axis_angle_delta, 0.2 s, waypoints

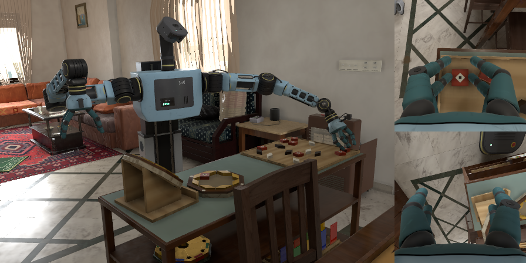R 337 -463 1061, 0 0 -100, 0 100 0, 112, tips 19 -66 131, 19 66 131, -19 66 131, -19 -66 131. L 524 700 862, 59 13 -80, 22 -97 0, 32, tips 19 25 130, 19 -23 130, -19 -23 130, -19 23 130. Base. Camera 1610 -652 1342, -87 44 -24, 46 89 -4

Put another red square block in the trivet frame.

right position: 0.0 0.0 0.0; rotation: 0.95 0.31 -0.04 0.1; thumb: 0.0 0.0 0.0; index: 0.0 0.0 0.0; middle: 0.0 0.0 0.0; ring: 0.0 0.0 0.0
left position: 0.0 0.0 -0.6; rotation: 0.70 0.71 -0.04 0.5; gripper: 4.0; thumb: 0.0 0.3 0.1; index: 0.0 -0.5 0.1; middle: 0.0 -0.5 0.1; ring: 0.0 0.5 0.1
base: 0.0 0.0 0.0
